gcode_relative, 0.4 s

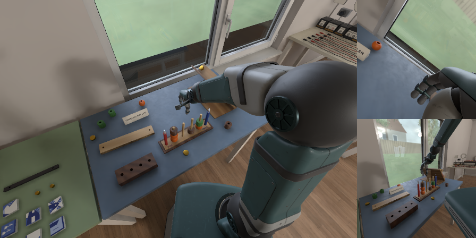R 497 216 963, 2 1 -100, 91 42 2, 52, tips 15 13 124, 24 80 125, 6 80 125. Base. Camera 12 183 1530, 58 8 -81, 13 -99 0

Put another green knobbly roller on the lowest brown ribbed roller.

G91 G1 X6.5 Y95.5 Z-9.7 A0.4 B-1.4 C8.9 S53.0
